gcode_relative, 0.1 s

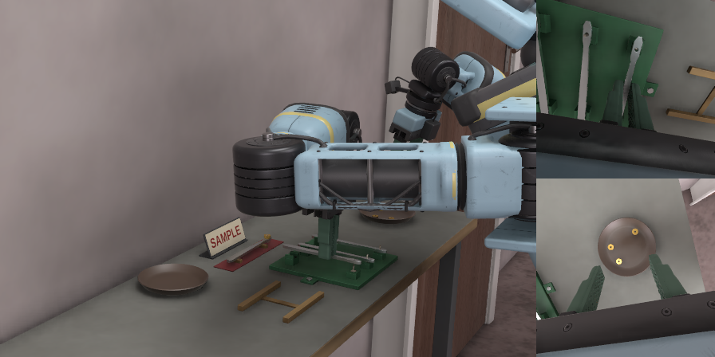R 462 -299 117, 30 -3 -95, -12 -99 -1, 60. L 446 54 46, 0 1 -100, 0 100 1, 9. Base. Camera -168 1343 570, 48 -84 -27, -87 -50 3

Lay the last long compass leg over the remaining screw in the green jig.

T2 G91 G1 X0.0 Y0.0 Z-2.5 A0.0 B0.0 C0.0 S0.0
